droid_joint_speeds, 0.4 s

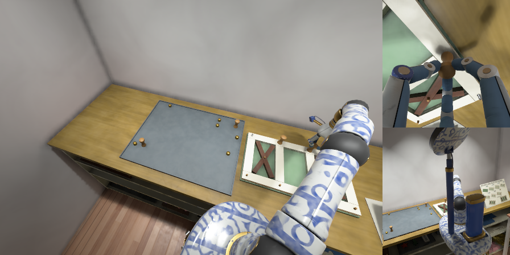R joints 24 69 -4 39 4 73 40, 641 -274 82, -1 1 -100, 39 -92 -1, 20, tips 0 -17 146, 18 8 146, -14 11 145. Torso joints 574. Base. Camera 11 176 773, 60 21 -78, 33 -94 0

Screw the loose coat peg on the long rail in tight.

[-0.01, 0.00, -0.04, 0.00, 0.04, 0.00, 0.26, 0.86, 0.000, 0.000, 0.000, -0.003, 0.006, 0.000, -0.005, -0.005, 0.002, 0.000, 0.000, 0.000, 0.000]
